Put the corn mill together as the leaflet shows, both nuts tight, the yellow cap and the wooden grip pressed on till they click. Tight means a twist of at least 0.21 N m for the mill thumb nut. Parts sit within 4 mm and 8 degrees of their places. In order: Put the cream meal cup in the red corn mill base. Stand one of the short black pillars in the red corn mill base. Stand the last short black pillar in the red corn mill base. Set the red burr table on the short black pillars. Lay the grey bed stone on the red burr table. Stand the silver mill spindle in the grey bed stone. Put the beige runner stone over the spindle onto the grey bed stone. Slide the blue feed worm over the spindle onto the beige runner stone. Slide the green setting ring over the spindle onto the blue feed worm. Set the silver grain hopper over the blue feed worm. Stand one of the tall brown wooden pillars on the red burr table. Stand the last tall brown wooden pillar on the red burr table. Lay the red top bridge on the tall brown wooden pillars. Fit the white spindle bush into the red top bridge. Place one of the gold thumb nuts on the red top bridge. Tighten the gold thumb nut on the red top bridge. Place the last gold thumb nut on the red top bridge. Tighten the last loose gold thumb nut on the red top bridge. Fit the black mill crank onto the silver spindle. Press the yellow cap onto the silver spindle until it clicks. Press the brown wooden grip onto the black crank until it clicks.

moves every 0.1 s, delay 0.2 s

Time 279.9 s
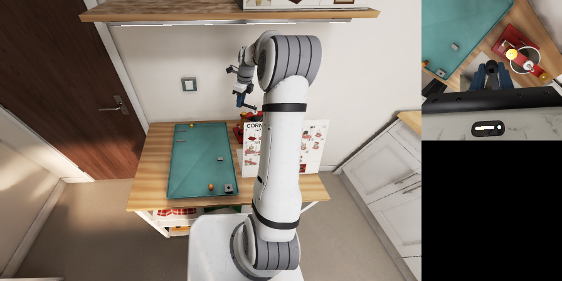C550 R538624416499600499558501582023e537535329 E498550

R517504513500481500500
R517505513500481500500
R517505513500481500500
R517505513500481500500
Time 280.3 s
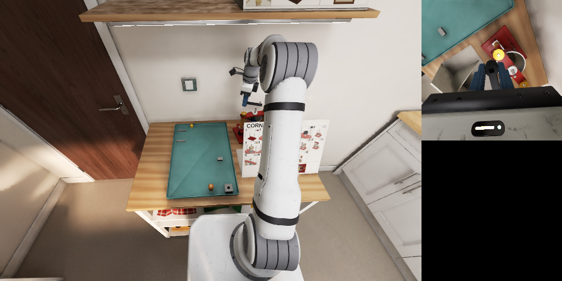C550 R546627422500600499533501595023e541539334 E498550

R517505513500482500500
R516506512501483500500
R515508511501484500500
R511509508500488499500
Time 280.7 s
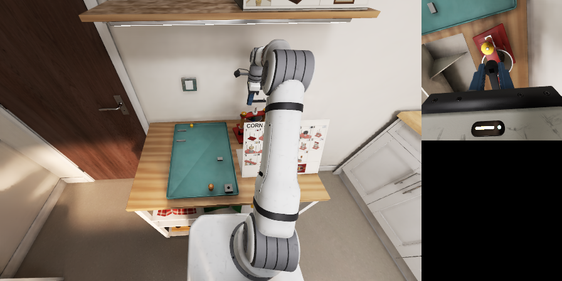C550 R553629428500600499505501600023e544544340 E498550

R507511505500493499500
hold
R501502500
R500499499
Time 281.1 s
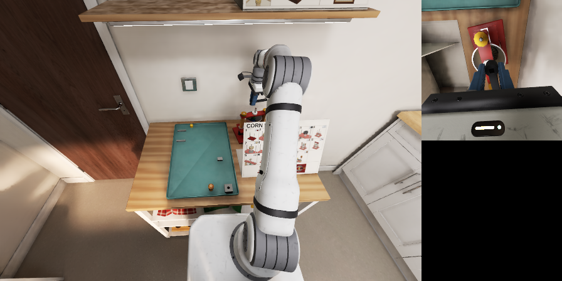C550 R558633431500600499487501599023e546549343 E498550

R500500499500500500500
R501499499
R509499497
R516500494
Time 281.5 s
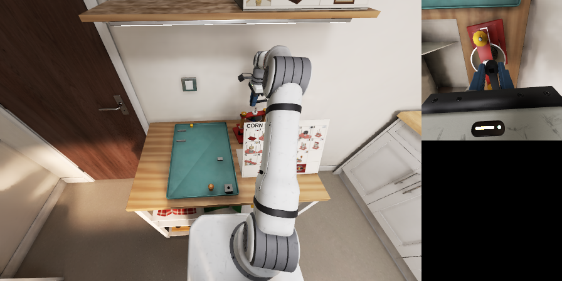C550 R558634431500600499487501599023e547549343 E498550

R516501494
R511501496500499500500
R504502498
R501503499
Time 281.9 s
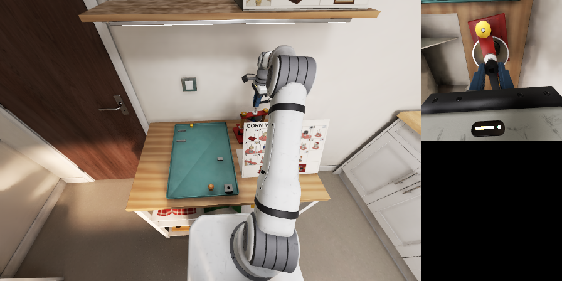C550 R563634430500600499487500599023e549548342 E498550

R500503499
R500503500
R500504500
R501507500
